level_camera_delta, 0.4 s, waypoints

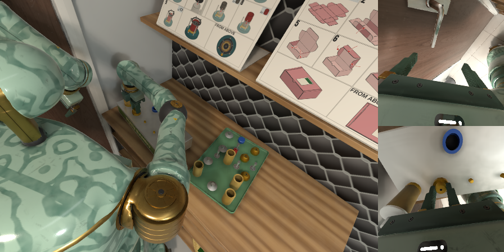R -201 668 655, 0 100 0, 68 0 -73, 26. L -420 490 502, -63 74 24, 60 65 -47, 110. Base. Camera 772, 6 76 64, 100 -8 0

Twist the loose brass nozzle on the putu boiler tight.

R499501500499525499474 L500500500 B500500500
